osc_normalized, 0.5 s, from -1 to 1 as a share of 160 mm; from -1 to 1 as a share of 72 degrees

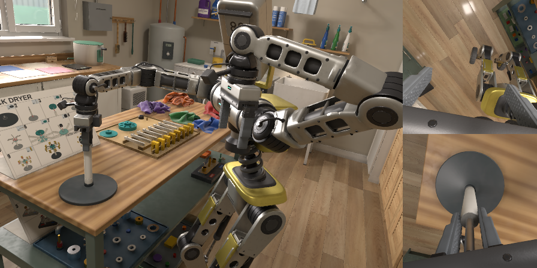R 541 -113 179, 0 0 -100, -23 -97 0, 25. L 198 277 388, 0 0 -100, 0 -100 0, 110. Base. Camera 478 857 631, -31 -88 -37, -95 29 11

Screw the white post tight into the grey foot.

[0.000, -0.002, -0.002, 0.000, 0.000, -0.807, 1.00, 0.000, 0.000, 0.000, 0.000, 0.000, 0.000, -1.00, 0.000, 0.000, 0.000]
